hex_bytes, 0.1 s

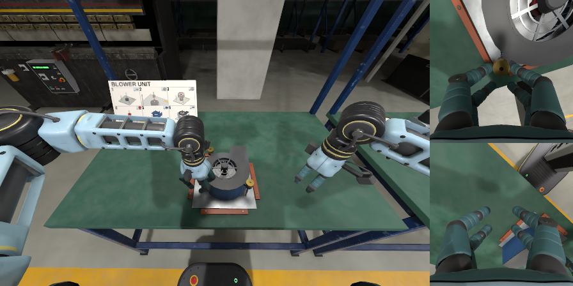R 288 397 225, 0 100 -1, -80 0 -60, 35, tips 18 -26 131, 19 26 131, -19 25 131, -19 -25 131. L -56 440 238, 0 100 0, 92 0 -39, 25, tips 18 20 131, 19 -21 131, -19 -17 131, -19 19 131. Base. Head 0 46. Camera 550, 0 72 70, 100 0 0

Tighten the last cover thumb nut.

800800800800800800AFF800800800800800800800800800800800800800800800800800800BD98008008008008008008008167FD8007EF7FA800800800800800
